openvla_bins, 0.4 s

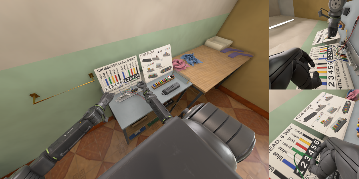R 22 -56 798, -87 -36 35, 50 -57 65, 0, tips 15 33 91, 16 45 91, 5 38 52, -8 36 47, -18 35 43. L -177 52 643, -17 -18 97, -66 75 2, 6, tips 15 -26 90, 15 -53 92, 5 -37 62, -8 -34 56, -18 -33 49. Base. Head -34 50. Camera 700, 0 -64 -77

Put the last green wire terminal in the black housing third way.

117 142 152 126 146 173 0 128 128 128 128 128 128 128 128 128 128 128 128 128 128 128 128 128 128 128 128 128 21 128 128 128 128 128 128 128 128 128 128 128 128 128 128 128 128 128 128 128 128
